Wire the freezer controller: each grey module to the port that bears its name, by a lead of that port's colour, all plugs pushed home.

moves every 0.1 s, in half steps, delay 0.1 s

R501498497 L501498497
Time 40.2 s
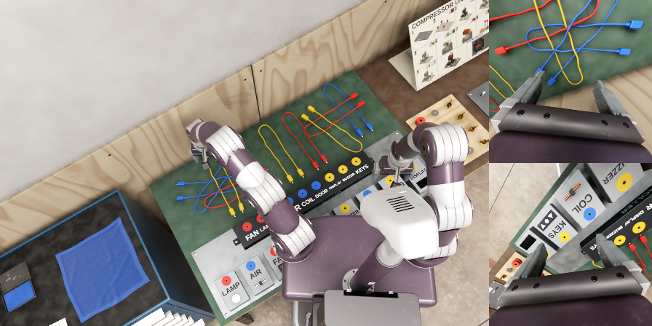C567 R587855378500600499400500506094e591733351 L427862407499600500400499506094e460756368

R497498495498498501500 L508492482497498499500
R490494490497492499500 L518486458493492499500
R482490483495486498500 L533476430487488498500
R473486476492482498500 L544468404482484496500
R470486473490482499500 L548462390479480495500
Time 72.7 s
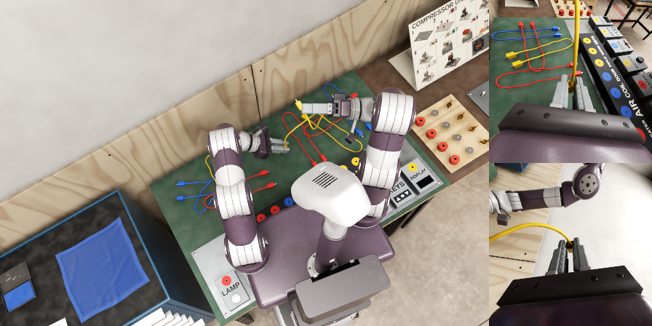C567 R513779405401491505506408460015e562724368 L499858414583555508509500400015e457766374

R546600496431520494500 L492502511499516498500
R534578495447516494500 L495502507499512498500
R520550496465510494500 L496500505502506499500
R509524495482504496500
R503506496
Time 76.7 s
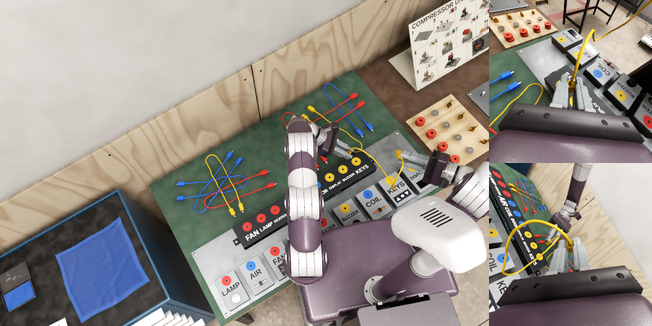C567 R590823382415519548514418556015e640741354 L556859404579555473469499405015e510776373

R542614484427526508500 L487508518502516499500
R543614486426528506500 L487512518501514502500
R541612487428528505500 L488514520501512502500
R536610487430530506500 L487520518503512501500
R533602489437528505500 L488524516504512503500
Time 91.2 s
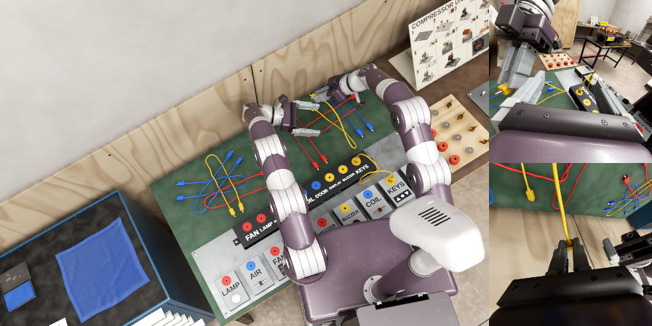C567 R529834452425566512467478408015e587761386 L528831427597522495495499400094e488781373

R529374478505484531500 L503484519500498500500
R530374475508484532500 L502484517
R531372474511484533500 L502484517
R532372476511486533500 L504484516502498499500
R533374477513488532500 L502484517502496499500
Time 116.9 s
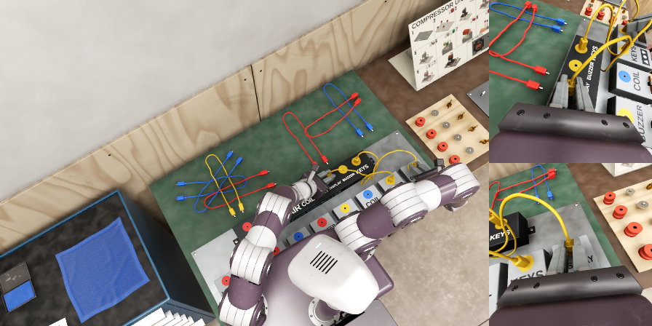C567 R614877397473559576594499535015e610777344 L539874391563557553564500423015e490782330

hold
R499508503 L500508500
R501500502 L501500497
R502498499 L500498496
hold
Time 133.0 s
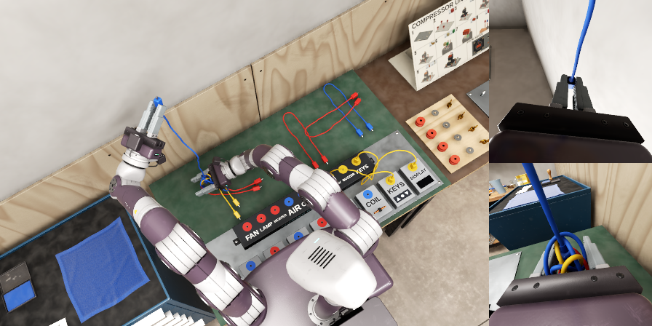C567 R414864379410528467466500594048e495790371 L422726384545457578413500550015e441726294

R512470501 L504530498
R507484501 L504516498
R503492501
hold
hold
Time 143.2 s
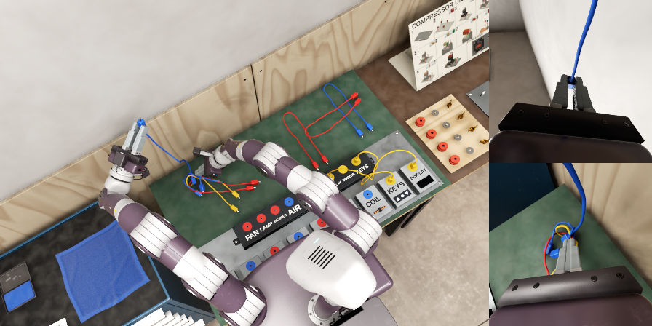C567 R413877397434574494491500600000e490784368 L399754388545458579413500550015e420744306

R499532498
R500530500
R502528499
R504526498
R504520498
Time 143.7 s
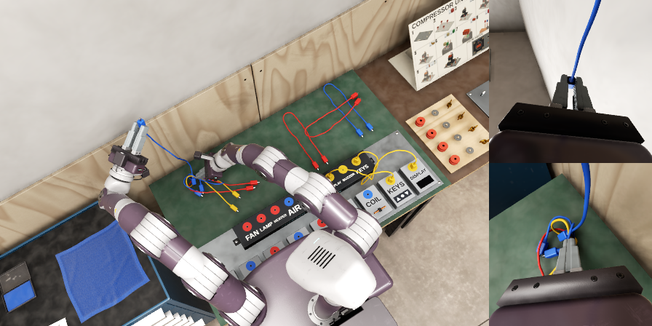C567 R412885397433574494491500600000e488792368 L399754388545458579413500550015e420744306

R504514498 L504496500
L504486500
R504506498 L504476498
L502464499
L502454499
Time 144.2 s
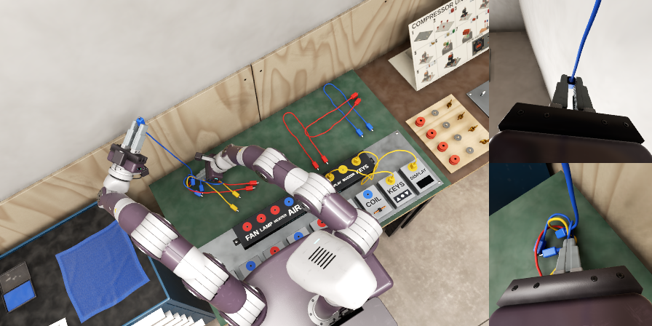C567 R412887397433574494491500600000e488795369 L399751388545458579413500550015e420743305

L504450498
L504448498
L504444498
L505444497
L505444497
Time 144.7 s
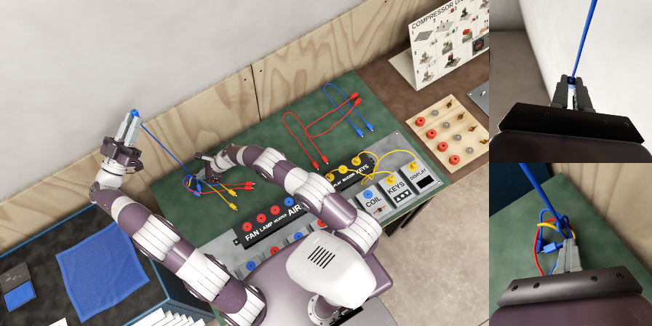C567 R412886397432573494491500600000e489794369 L399739388545459579413501550015e424738302

L505446497
L505454497
L504474500502500499500
hold
L502496499
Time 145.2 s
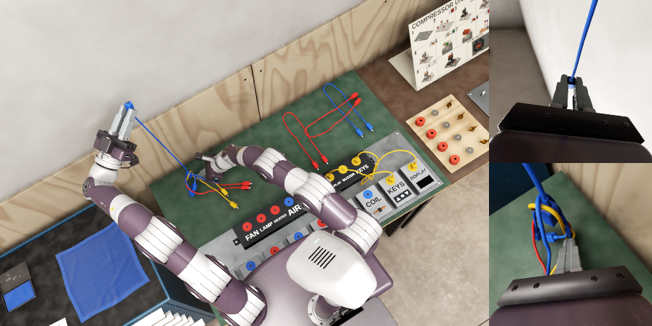C567 R412887397433574494491500600000e488795369 L399730387545458579413500550015e425736301

hold
hold
hold
hold
R504506498
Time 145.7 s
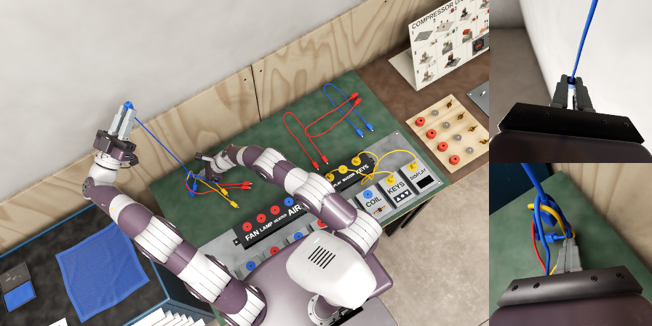C567 R412887397433574494491500600000e488795368 L399730387545457579413500550015e425736301

hold
R505506497 L504490498
L503482496
L502474492
L503470489
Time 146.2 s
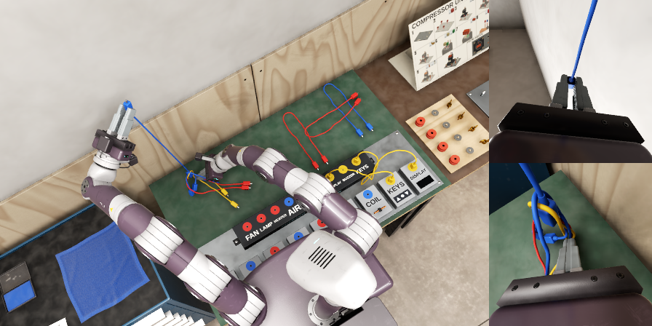C567 R412887397433574494491500600000e488795369 L399728387545458579413500550015e426735300

L503466489
R505508497 L502460487
L502460487
L502460487
L503462489
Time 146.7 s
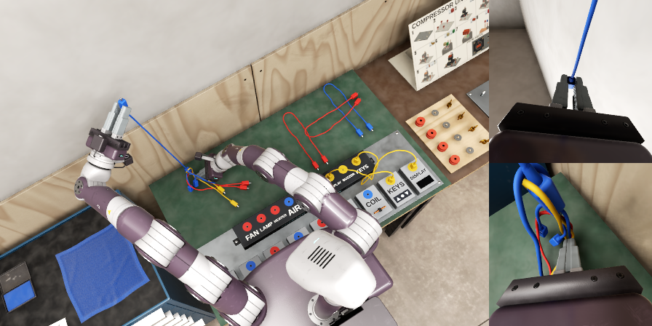C567 R412886398432573494491499600000e489795369 L399722384545458579413500550015e427733298

L503462489
L502468492
L504474495
L505482497
hold
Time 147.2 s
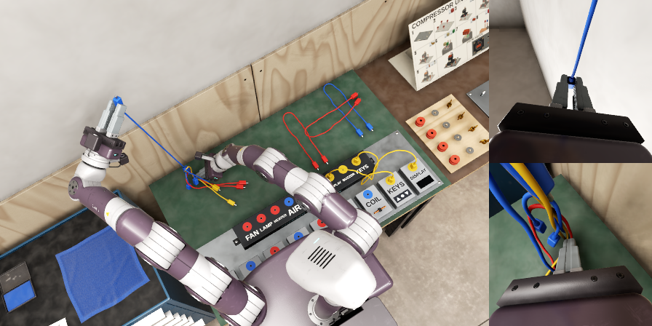C567 R411886398432573494491499600000e489795369 L398716383545458579413500550015e428732297

hold
hold
hold
hold
hold
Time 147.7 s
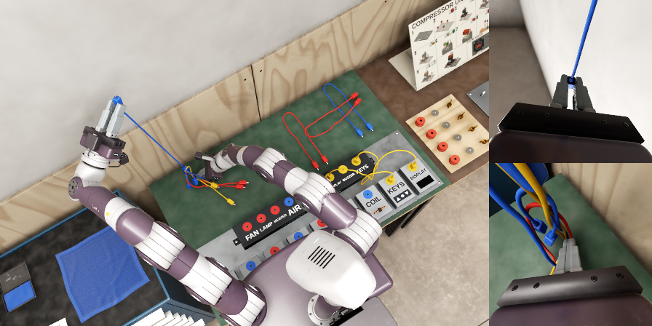C567 R412886398432573494491500600000e489795369 L398716382545458579413500550015e428732297

hold
hold
hold
hold
hold
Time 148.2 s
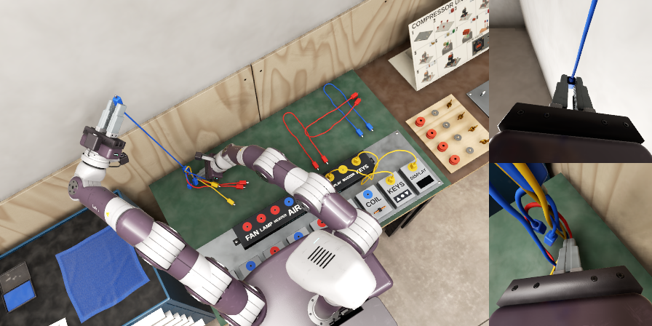C567 R412887398432573494491500600000e489795369 L398716382545458579413500550015e428732297

hold
hold
hold
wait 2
R513496495500500500500
R518480495498500505540
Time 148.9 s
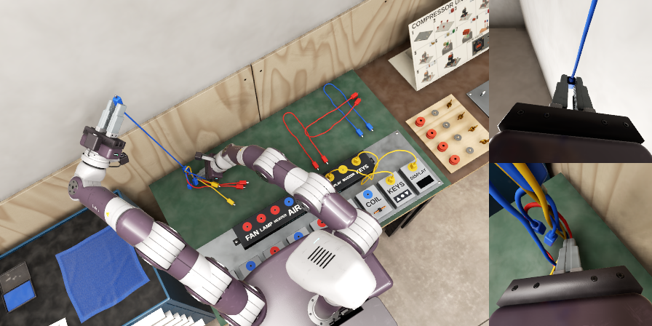C567 R412887398432573494491500600000e489795369 L398716382545458579413500550015e428732297

R519472492498500517540
R517472493498500526540e518490508 Le499502503
R512480496500500521529
hold
hold
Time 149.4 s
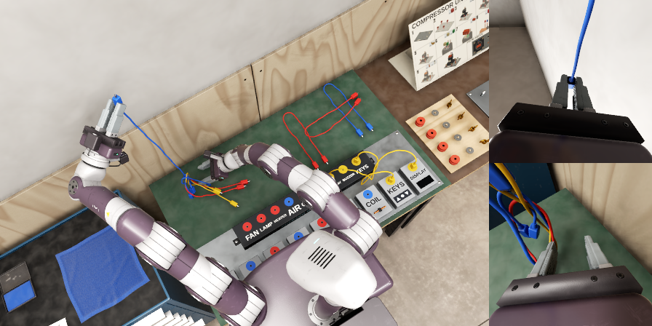C567 R415881397422562493491500600056e492791370 L399715382545457578413500550015e428732297

hold
hold
hold
hold
R512498484500500500490
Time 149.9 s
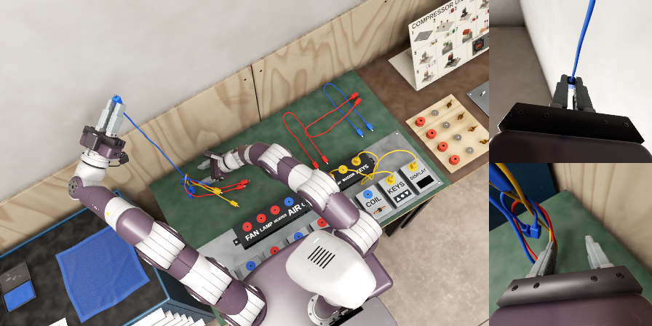C567 R415881397422562493491499600056e493791370 L398715382545457579413500550015e428732297

R520498469500500500480
R513498461
R499498464
R480502475
R463506486
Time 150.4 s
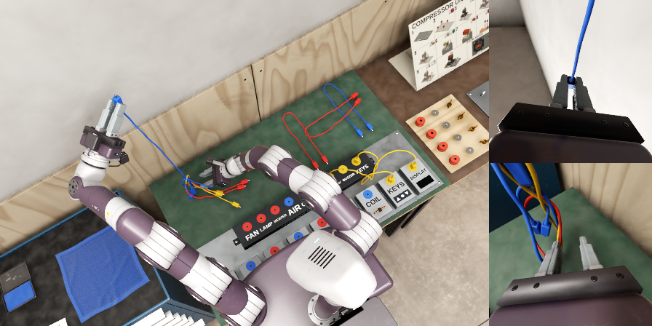C567 R416881390422562493491499600036e492788367 L398715382545457579413500550015e428732297

R457508491
R460506494
R478502496
hold
hold
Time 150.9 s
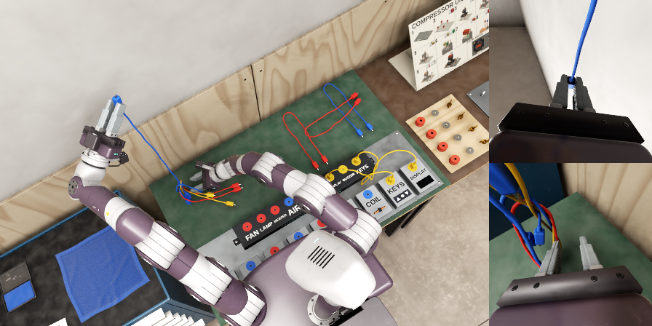C567 R407883388422562493491500600036e488793364 L398715383545457579413500550015e428732297

hold
hold
hold
R523484501498498513500
R547472502497494524514
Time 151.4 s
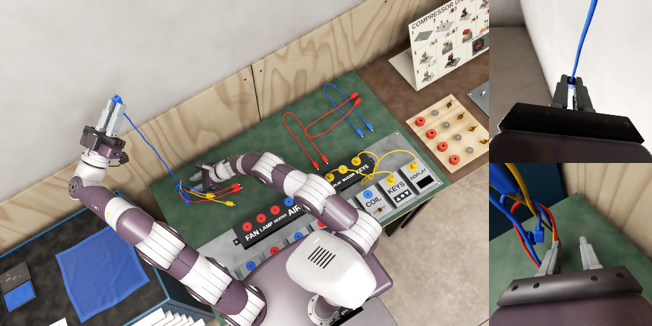C567 R407883388422562493491499600036e488793364 L398715383545457579413500550015e428732297

R557470501497492529500
R558476498496492527519
R557480496498496517500
R554484496499498507500
R535490497
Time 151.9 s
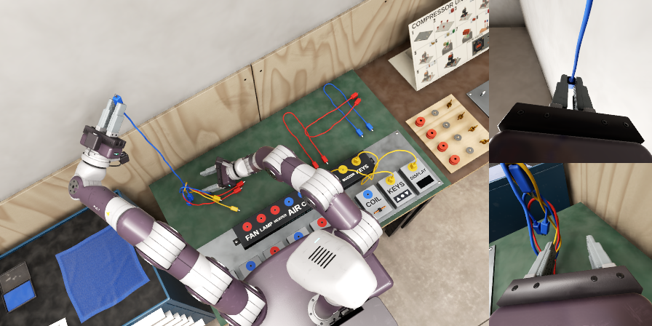C567 R420877388411545488486500599060e497791369 L399715383545457579413500550015e428732297

R515496499
hold
hold
hold
hold
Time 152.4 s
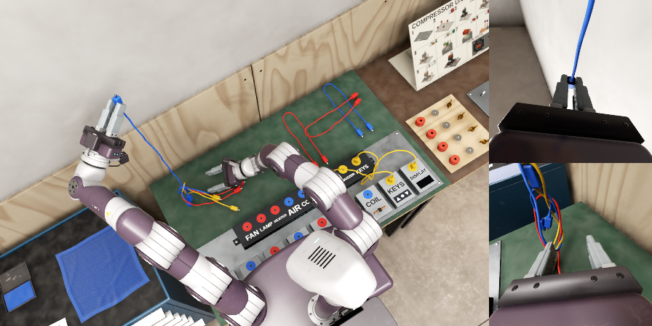C567 R424876387411544488486500599060e499790370 L398715383545457579413500550015e428732297

hold
hold
hold
R508496482500500500514
R513496461
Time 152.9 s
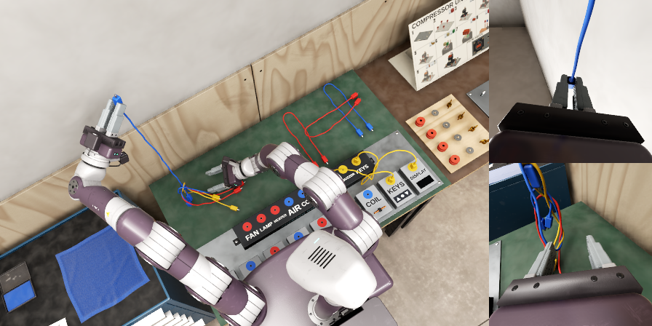C567 R424876387411544488486500599060e499790370 L398715383545457579413500550015e428732297

R504498452
R490504456
R471510468
R458514482
R456516490
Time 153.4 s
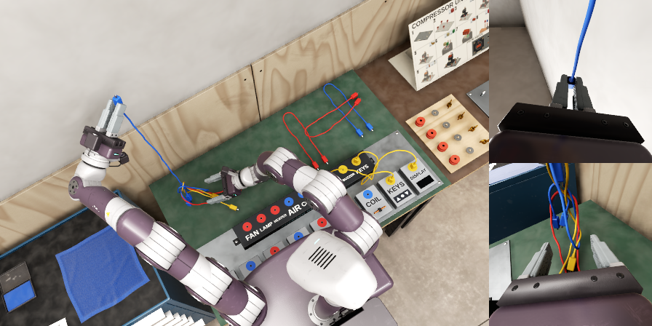C567 R421877377411544487486500599074e494790364 L398715382545457579413500550015e428732297

R465514494
R483506498
hold
hold
R502498499501500502496
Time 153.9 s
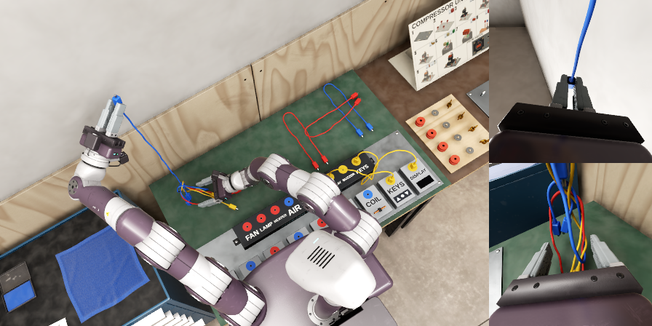C567 R414880376411544487486500599074e492793363 L398715383545457579413500550015e428732297

R502498499
R502498499500500500496
R503496501500500500496
R502498499500500500496
R504498498500500500496
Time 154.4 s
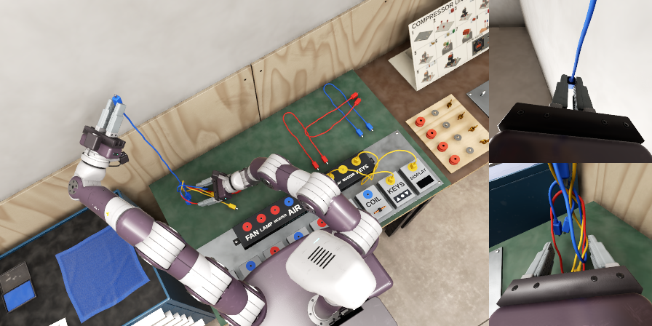C567 R414880376411544487486500599066e492794363 L398715383545457579413500550015e428732297

R504498498500500500496
R503498501500500500496
hold
R502498499500500500496
R504496498
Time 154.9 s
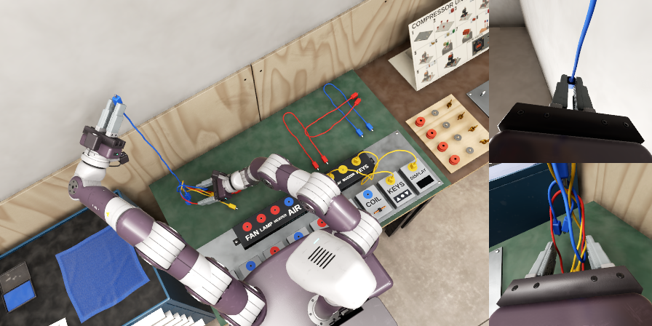C567 R414880376411544487486500599058e492794363 L398715382545457579413500550015e428732297

R504496498501500502496
hold
R502498499498500501496
hold
R503498501500500500496
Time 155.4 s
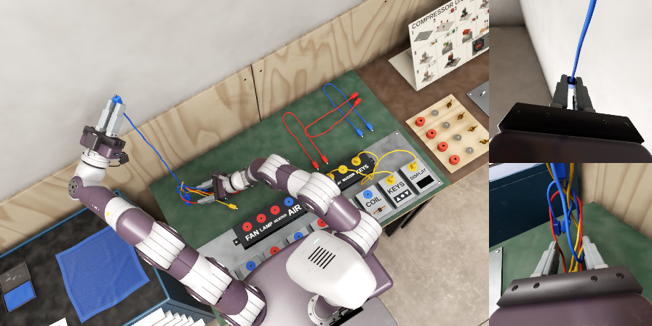C567 R414880376411544487486500599046e492794363 L398715382545457579413500550015e428732297

hold
R504498498500500500496
hold
R504498498500500500496
hold
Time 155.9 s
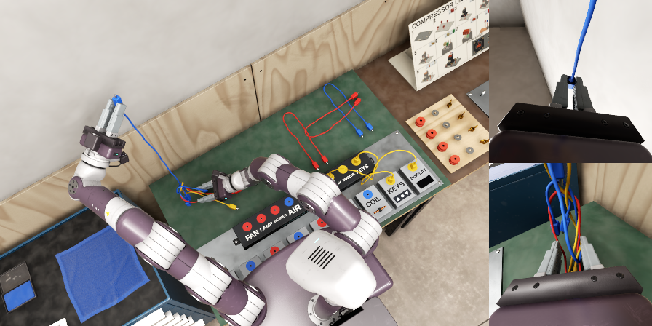C567 R414880376411544487486500599038e492794363 L398715382545457579413500550015e428732297

R502498499500500500496
hold
R502498499500500500496
hold
R504498500501500502496
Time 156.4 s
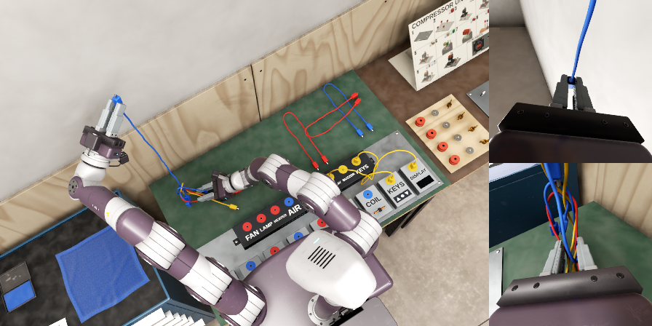C567 R414880376411544487486500599026e492794363 L398715383545457579413500550015e428732297

hold
R502496499500500500496
R502496499
R502498499500500500496
hold
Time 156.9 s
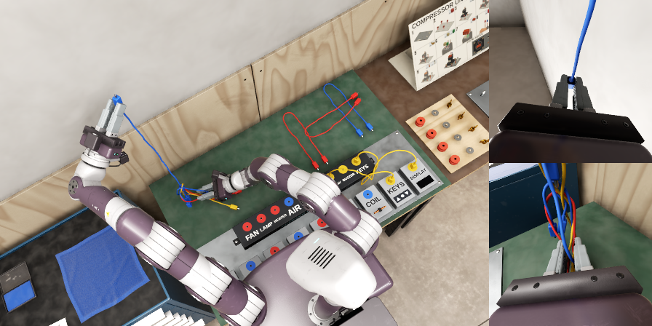C567 R414880376411544487486500599015e492794363 L398715382545457579413500550015e428732297

R502498499500500500496
hold
R504496498500500500497
hold
hold
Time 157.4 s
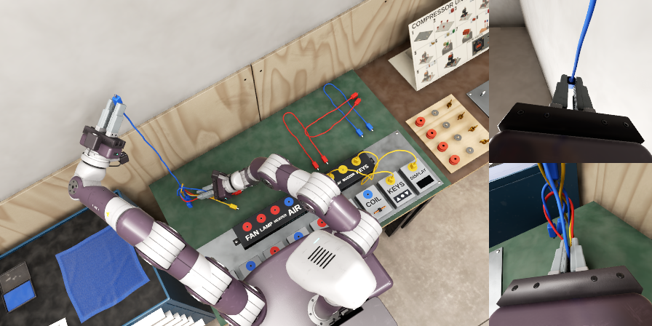C567 R414880376411544487486500599008e492793363 L398715383545457579413500550015e428732297

R503498501500500500497
hold
hold
hold
hold
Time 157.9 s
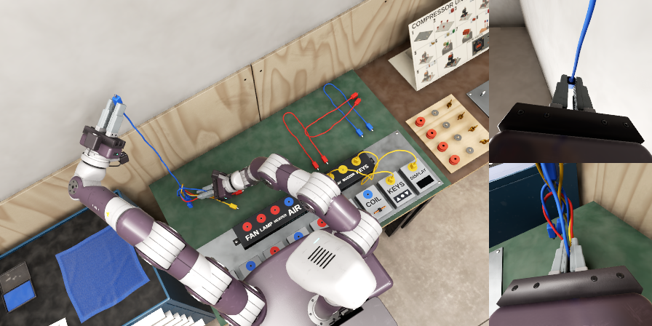C567 R414880376411544487486500599008e492793363 L398715383545457579413500550015e428732297

hold
L506492499
L506488499
L507480496
L509476495
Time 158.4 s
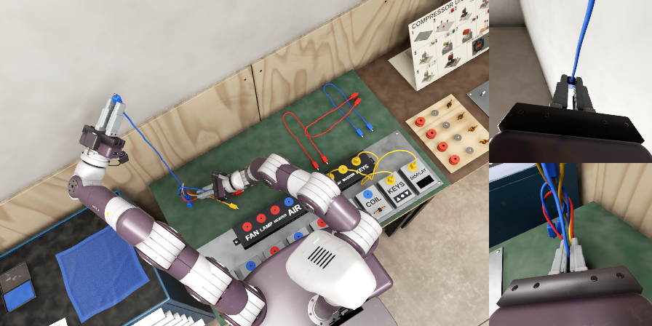C567 R414880376411544487486500599008e492793363 L399714382545457579413500550015e428732297

L509474495
L509474495
L509474495
L509472495
L510472497
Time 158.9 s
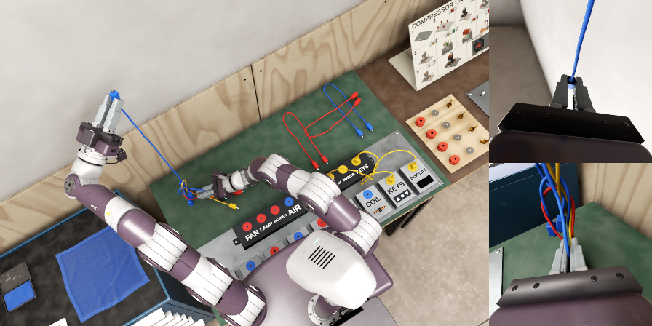C567 R414880376411544487486500599008e492793363 L400707381545458579413500550015e430730296

R504500498 L510476497
L509480495
R504502498500500500500 L507484496
hold
hold
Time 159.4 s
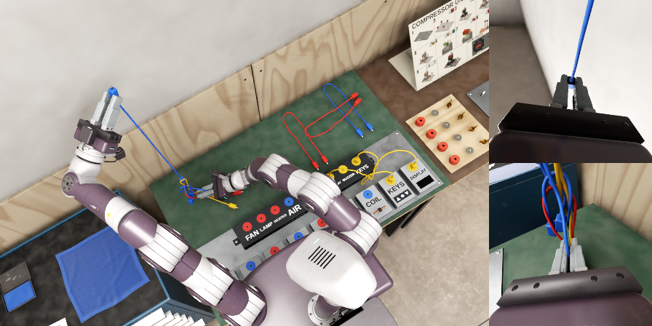C567 R414879377411543487486500599008e492793363 L401704381545458579413500550015e430730295

hold
hold
hold
hold
L504506500
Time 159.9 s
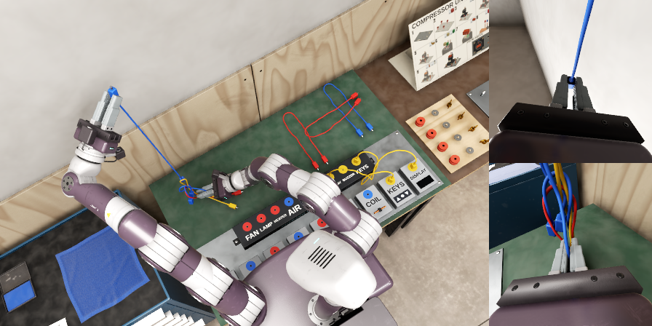C567 R414879377410543487486499599008e492794363 L401704381545458579413500550015e430730295

L504522500
R505504497 L506540499
R506496499500500500500 L506552499
R516484500498500505500 L510554497
R524472503499500512500 L511550494
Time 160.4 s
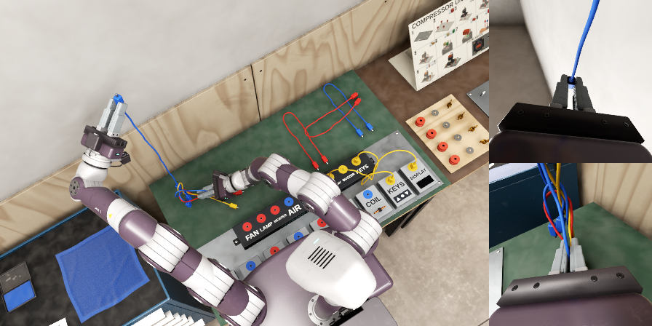C567 R415879376411543487486500599007e492794363 L401713381544457579413500549015e430730295

R532464505499500514500 L514546492
R537458505498500517500 L514542492
R539458504497500520500 L514540492
R537458505497500520500 L514540492
R535460506496498518500 L514540492
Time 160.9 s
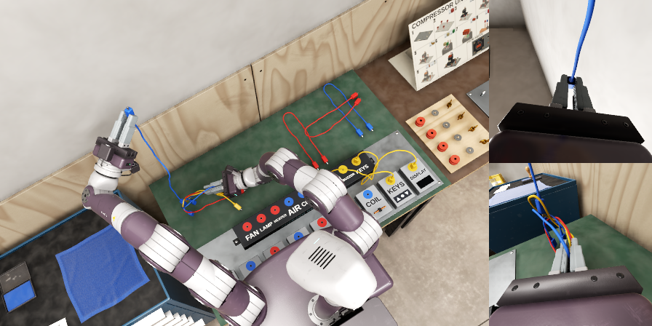C567 R423870378405529487486499599008e498790366 L403725379545457579413500549015e431730295

R533460507498498517500 L514536492
R527470504499500514500 L511528494
R519478501499500510500 L509518495
hold
hold
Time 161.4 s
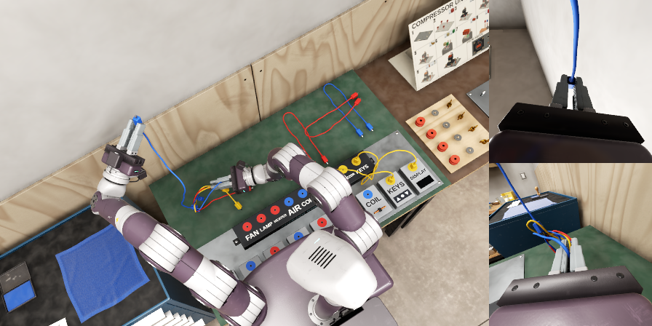C567 R430862379403518487486500599008e503787368 L405733378545457579413500550015e430731295

R502498499
hold
L504498498
hold
hold
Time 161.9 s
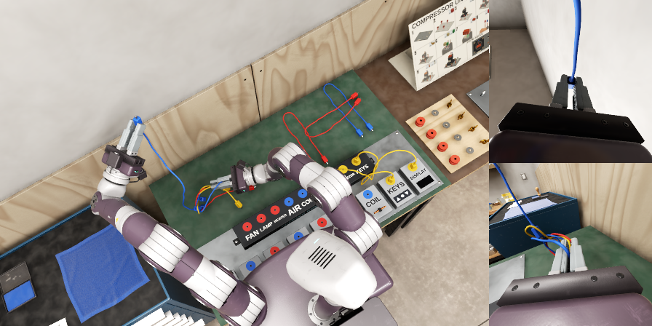C567 R430862379403518486486500599008e503787368 L405733378545457578413500550015e430731295

hold
hold
hold
hold
hold
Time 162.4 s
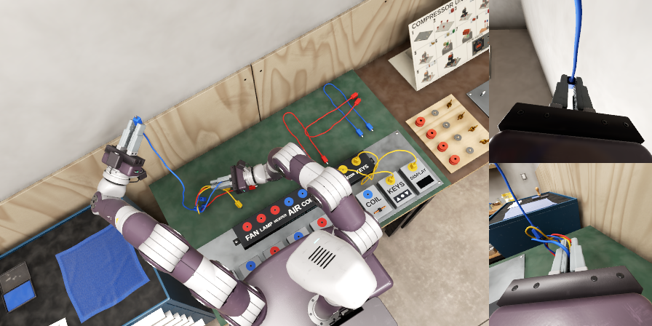C567 R430862379403518486486500599008e503787368 L405733378545457578413500550015e430731295

hold
hold
hold
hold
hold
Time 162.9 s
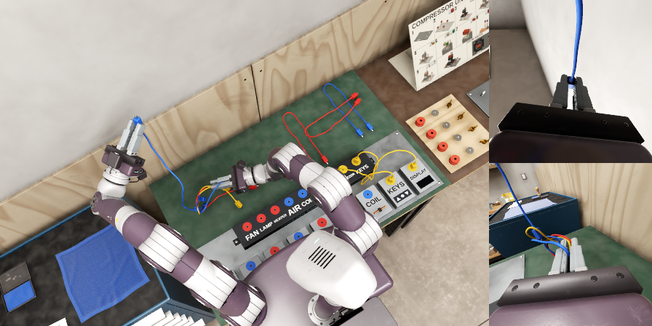C567 R430862379403518486486500599008e503787368 L405733378545457578413500550015e430731295

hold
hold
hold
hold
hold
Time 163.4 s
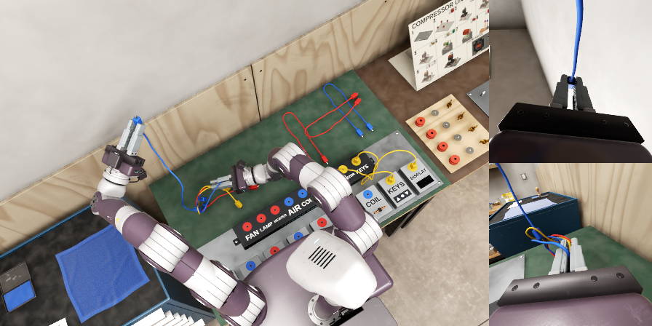C567 R430862379403518486486500599007e503787368 L405733378545457578413500550015e430731295

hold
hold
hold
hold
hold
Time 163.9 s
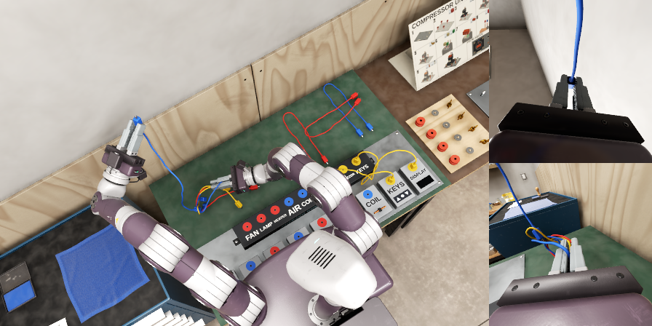C567 R430862379403518486486500599007e503787368 L405733378545457578413500550015e430731295

L503494485
L504488469
L506480452
L506476440
L506474435
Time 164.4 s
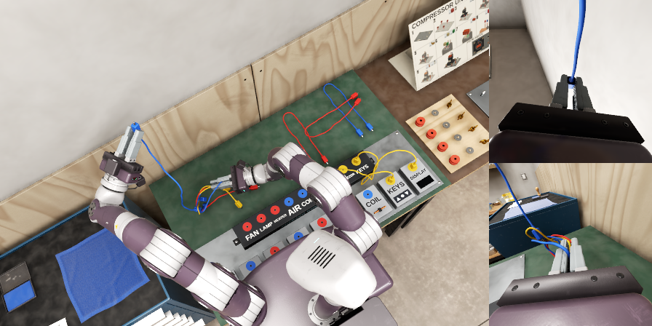C567 R430862379403518486486500599007e503787368 L405731371545457579413500549015e432729292

L505474438
L506472452
L506470465
L506468481
L507468492
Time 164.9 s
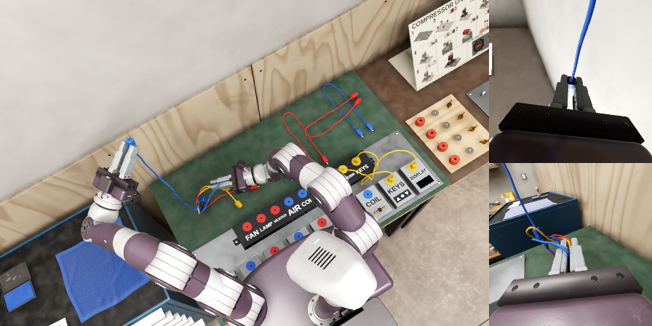C567 R430862379403518486486500599007e503788368 L406724358545458579413500550015e437725284

L508466498
L508466498
L508466498
L507468496
L507474496
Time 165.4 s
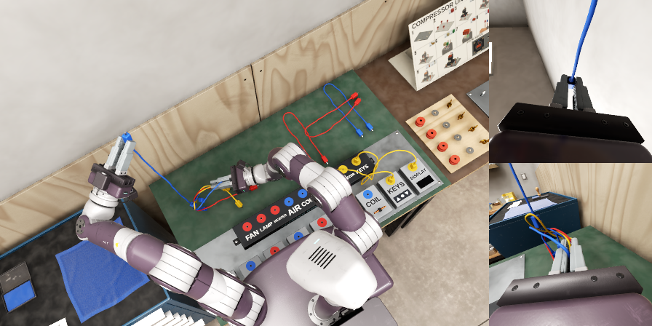C567 R430862379403518486486500599007e503788368 L407716358545458579413500550015e440723282

L505482497
hold
hold
hold
hold
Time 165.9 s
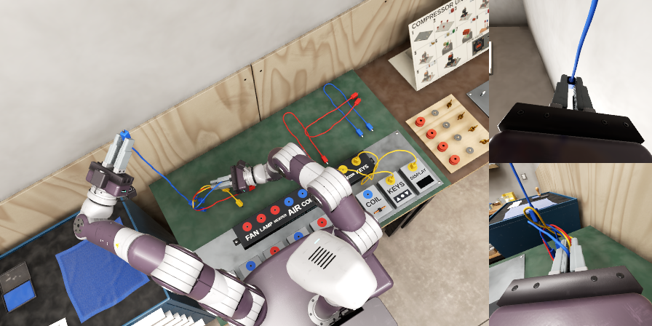C567 R430862379403518486486500599007e503788368 L407713357545457579413500550015e441723282

hold
hold
hold
hold
hold
